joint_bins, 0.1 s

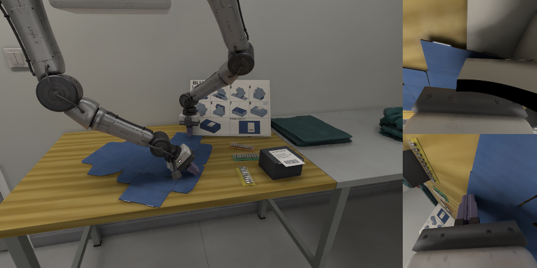R joints 7 -4 -99 55 8 -14 -87, 53 208 18, -5 70 -71, 2 -71 -70, 0. L joints -23 33 -107 75 -40 -57 -68, -271 228 29, 3 -1 -100, 34 94 0, 0. Torso joints 647. Base. Camera 771 117 480, -91 15 -40, 16 99 -1

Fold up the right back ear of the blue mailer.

128 128 128 128 128 128 128 14 128 128 128 128 128 128 128 0 128 128 128 128
